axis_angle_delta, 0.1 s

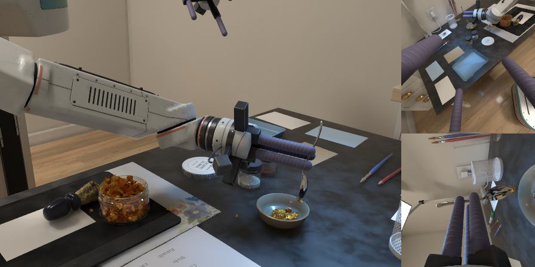R 709 -502 125, 91 -40 -5, -30 -57 -77, 12. L 568 78 308, 21 -87 -44, -97 -22 -3, 116. Camera 536 -1059 376, 0 93 -36, 100 1 2

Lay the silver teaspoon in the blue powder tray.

right position: 0.6 0.5 1.0; rotation: 0.25 0.97 0.00 8.0; gripper: 0.9
left position: 0.0 0.0 0.0; rotation: -0.42 -0.91 0.02 0.1
